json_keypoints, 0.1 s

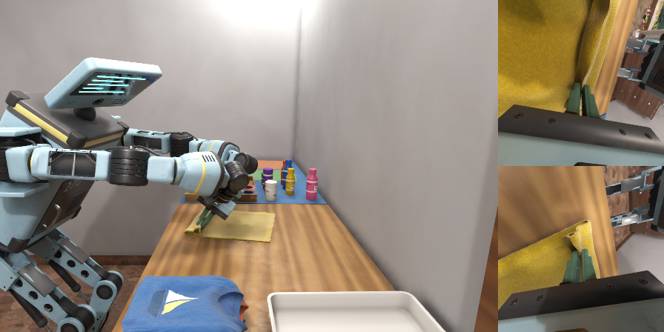R 557 -80 32, -54 17 -82, -83 7 56, 6. L 569 68 28, -56 -8 -82, -83 6 56, 6. Base. Camera 775 -1093 455, -6 97 -22, 100 7 2
{"right": {"points": [622.2, -100.0, 130.2, 567.6, -80.8, 24.3, 546.2, -79.1, 38.8]}, "left": {"points": [636.6, 77.6, 127.2, 558.4, 69.0, 35.7, 579.8, 67.5, 21.2]}, "base": [0.0, 0.0, 0.000]}

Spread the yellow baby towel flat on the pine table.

{"right": {"points": [620.6, -100.0, 128.2, 566.6, -80.8, 21.9, 544.0, -79.0, 37.2]}, "left": {"points": [635.0, 76.9, 124.4, 556.3, 68.4, 33.3, 578.9, 66.8, 18.0]}}
